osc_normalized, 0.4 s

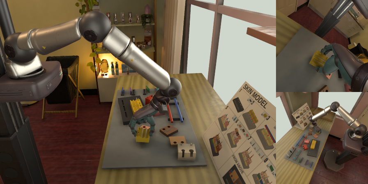R 521 -80 60, 1 0 -100, -99 16 -1, 47, tips 15 16 124, 24 78 125, 7 78 125, -10 41 59, -21 40 54. Base. Camera 516 -834 615, -1 90 -43, 100 -1 -4

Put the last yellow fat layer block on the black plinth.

[-0.031, 0.219, 0.188, -0.002, 0.010, -0.451, 0.32, 0.000, 0.000, 0.000, 0.000, 0.000, 0.000, 0.000, 0.000, 0.000, 0.001, 0.008, -0.014, -0.003, 0.008, -0.013, 0.000, 0.000, 0.000]
